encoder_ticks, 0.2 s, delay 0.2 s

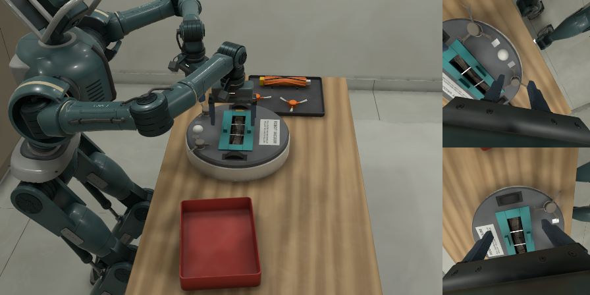R joints 102 16 -93 76 -79 94 -31, 512 -50 160, 0 -1 -100, -100 -2 0, 102. L joints 101 31 -85 110 -78 96 -57, 391 79 164, 0 0 -100, -67 74 0, 49. Torso joints 328. Base. Camera 610 -1286 1036, -8 78 -62, 100 9 -3
3209,2235,994,2918,1149,3118,1692,102,3193,2396,1075,3299,1162,3142,1394,49,328,0,0,2048

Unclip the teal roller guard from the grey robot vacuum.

3176,2054,985,2720,1130,3096,1673,102,3195,2435,1044,3345,1156,3111,1585,49,328,0,0,2048
